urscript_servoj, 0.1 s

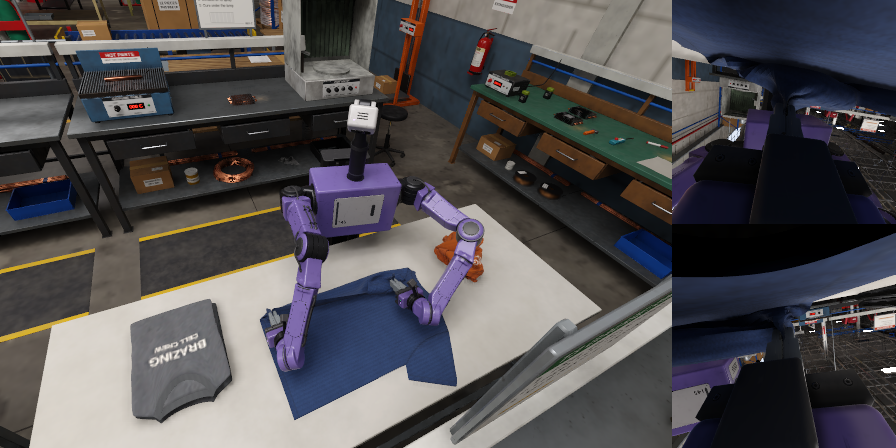R joints 102 -6 -23 68 44 -128 19, 385 -366 870, -92 -20 -34, 21 -98 -1, 5. L joints 89 31 63 85 107 126 -170, 341 116 894, -92 -20 -34, 21 -98 0, 4. Torso joints 727. Base. Camera 1033 -362 1909, -71 22 -67, 23 97 7
servoj([1.7830, -0.1091, -0.3990, 1.1913, 0.7736, -2.2423, 0.3378]) # right
rq_move(240) # right
servoj([1.5466, 0.5492, 1.0947, 1.4749, 1.8733, 2.1986, -2.9684]) # left
rq_move(244) # left
set_torso([0.727])
set_base([0.000, 0.000, 0.0000])

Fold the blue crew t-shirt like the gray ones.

servoj([1.7685, -0.1041, -0.3972, 1.1679, 0.7814, -2.2547, 0.3490]) # right
rq_move(237) # right
servoj([1.5370, 0.5283, 1.0830, 1.4308, 1.8585, 2.2170, -3.0042]) # left
rq_move(253) # left
set_base([0.000, 0.000, -0.0002])
